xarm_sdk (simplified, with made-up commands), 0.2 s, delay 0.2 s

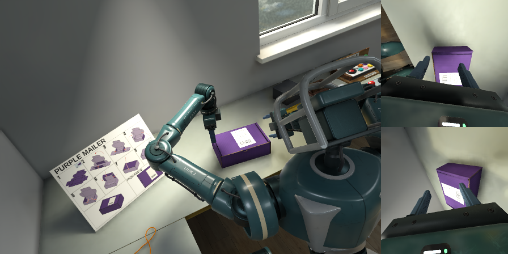R 443 -30 951, 75 18 -64, -64 -1 -76, 70. L 477 207 974, 0 -1 -100, 97 -25 1, 70. Base. Camera -367 358 1698, 79 -6 -61, -22 -96 -19
right.set_servo_cartesian([443.4, -30.0, 950.9, -129.8, 6.1, -81.4])
right.set_gripper_position(540)
left.set_servo_cartesian([476.8, 206.5, 973.9, 179.7, 0.7, 75.2])
left.set_gripper_position(538)
base.move(0.0, 0.0, 0.0)

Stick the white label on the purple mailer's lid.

finish()
